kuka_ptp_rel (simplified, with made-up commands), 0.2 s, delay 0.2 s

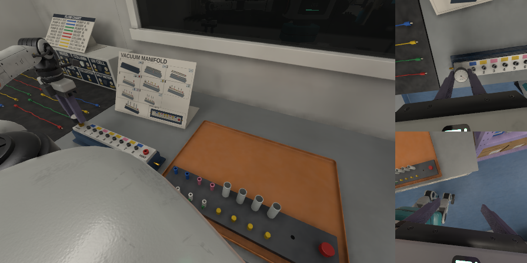R joints 4 133 28 108 -39 100 -148, 307 -316 405, 0 0 -100, 0 -100 0, 128. L joints 94 112 -91 58 -92 91 -31, 116 790 117, 0 0 -100, 39 -92 0, 41. Torso joints 353. Base. Head 49 42. Camera 125 63 529, 49 56 -67, 75 -66 0

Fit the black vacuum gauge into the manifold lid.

L: PTP_REL {A1 -0.01, A2 -0.04, A3 -0.03, A4 -0.08, A5 0.03, A6 -0.02, A7 -0.04}
L: GRIP(30.7)
